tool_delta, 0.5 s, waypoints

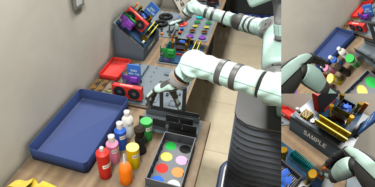R 162 787 1678, -11 95 -29, -96 -2 29, 2, tips 14 33 104, 17 48 105, 5 47 105. L 55 609 771, 6 100 -2, 94 -6 -33, 81, tips 13 10 103, 18 -89 104, 3 -90 105. Base. Camera 841, -2 58 81, 100 4 0

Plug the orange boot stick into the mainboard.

R504500488500500500506t500497499i500504499m500503500 L501500499500500500500 B500500500
